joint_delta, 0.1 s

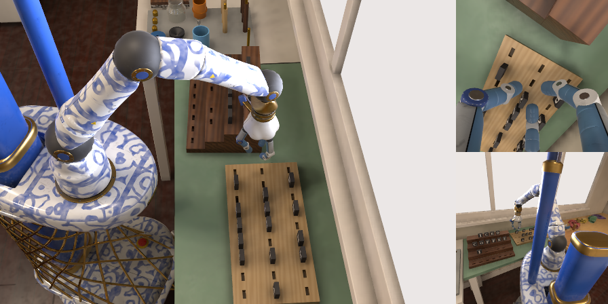R joints -15 31 19 99 -11 53 17, 467 233 147, -2 0 -100, 93 37 -2, 29, tips 0 -23 147, 19 11 147, -19 12 147. Torso joints 519. Base. Camera 638 -535 1218, -19 55 -81, 94 33 1

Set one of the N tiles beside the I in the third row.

R543529485484488483445501i500500500m500500500 B500500500
